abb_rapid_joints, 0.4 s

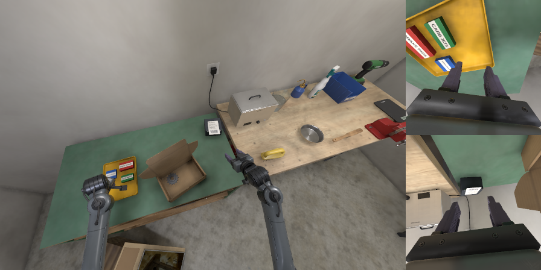R joints -15 -2 8 118 -27 -47 8, 495 -215 187, 78 20 -59, -24 97 0, 58. L joints -5 18 5 101 18 -91 50, 424 464 109, 11 32 -94, -94 33 0, 47. Torso joints 697. Base. Camera 227 -10 875, 51 -8 -86, -15 -99 0
T_ROB_R: MoveAbsJ [-15.5,-1.6,8.2,117.9,-27.5,-47.2,7.5], vmax, fine, tool0;
T_ROB_R: g_MoveTo 58.4;
T_ROB_L: MoveAbsJ [-4.6,18.4,5.1,101.4,18.4,-90.8,49.7], vmax, fine, tool0;
T_ROB_L: g_MoveTo 46.7;
Set_torso [697.3];
Set_base [0.0,0.0,0.0];

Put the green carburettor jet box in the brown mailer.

T_ROB_R: MoveAbsJ [-15.4,-1.6,8.3,117.9,-27.6,-47.2,7.6], vmax, fine, tool0;
T_ROB_L: MoveAbsJ [8.9,19.7,1.1,83.3,22.6,-89.0,56.9], vmax, fine, tool0;
T_ROB_L: g_MoveTo 52.7;
Set_base [0.0,-0.2,0.0];
